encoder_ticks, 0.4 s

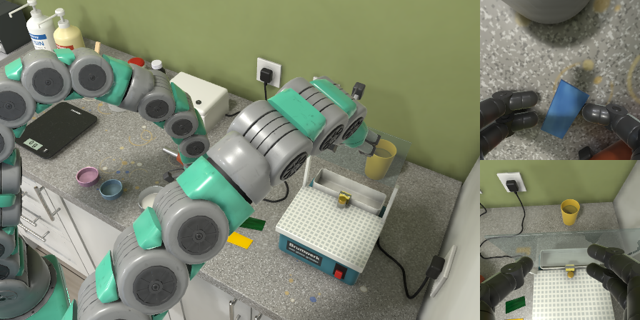R joints 26 11 -18 6 46 26 70, 792 -9 333, 54 34 -77, 53 -85 0, 60, tips 0 -39 145, 12 38 147, -12 38 146. L joints -5 7 10 26 -24 18 -90, 544 235 -1, 0 0 -100, 19 98 0, 43, tips 0 31 129, 12 -29 130, -12 -29 130. Camera 315 -479 939, 31 61 -73, 89 -45 0
2339,2175,1845,2111,2573,2341,2847,60,0,-39,145,12,38,147,-12,38,146,1990,2128,2165,2347,1778,2257,1029,43,0,31,129,12,-29,130,-12,-29,130

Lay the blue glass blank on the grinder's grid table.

2338,2176,1846,2111,2576,2339,2844,60,0,-40,145,12,38,147,-12,38,146,1990,2128,2165,2347,1778,2256,1029,43,0,30,129,12,-30,130,-12,-30,131
